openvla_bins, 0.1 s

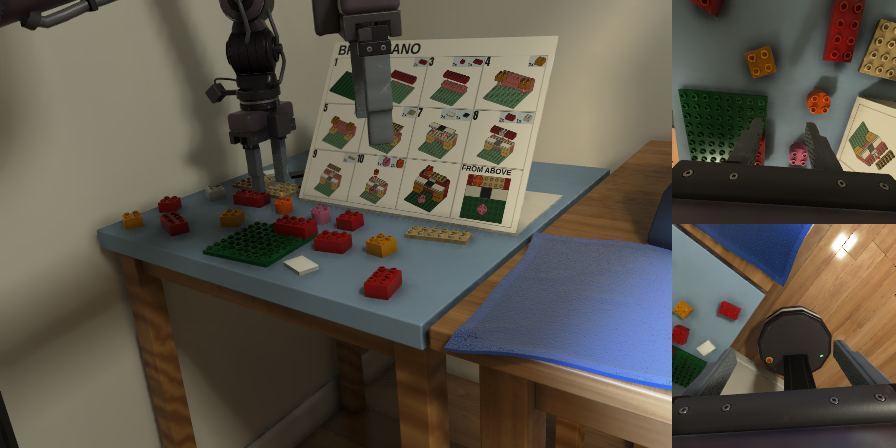R 34 -99 591, 9 93 35, 6 34 -94, 110. L -109 -73 1061, 9 93 35, 56 -34 75, 47. Base. Camera 1129, -9 -93 -35

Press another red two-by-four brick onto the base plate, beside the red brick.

128 128 128 128 128 128 255 120 127 146 128 128 128 110 128 128 128
